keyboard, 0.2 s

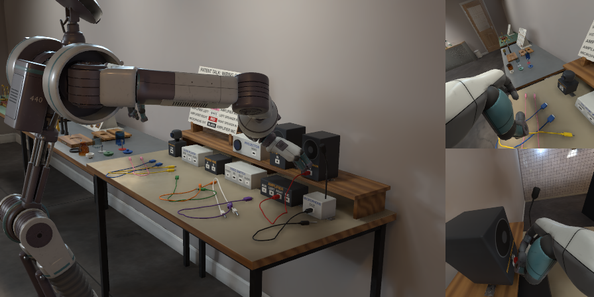R 322 625 2046, 59 75 29, 44 1 -90, 0, tips 25 50 128, 29 66 129, 9 54 87. L -380 536 2499, 20 97 14, 59 0 -81, 20, tips 24 -30 134, 25 -87 135, 8 -54 93. Base. Camera 1571, 0 26 97, 100 0 0

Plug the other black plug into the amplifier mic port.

R> a34 r11 s27 k1 q1 z8 thumb -2 -16 6 index -3 15 6 middle 0 0 8
